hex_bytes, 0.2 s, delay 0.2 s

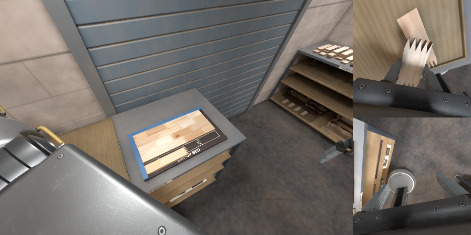R 509 410 162, 0 100 0, 88 0 -48, 110. L -369 679 163, 0 100 0, 99 0 -11, 47. Base. Head 29 49. Camera 748, 0 75 66, 100 0 0

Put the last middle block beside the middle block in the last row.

80080080080080080000097E9CF7FC7FF804911B31800800800800800
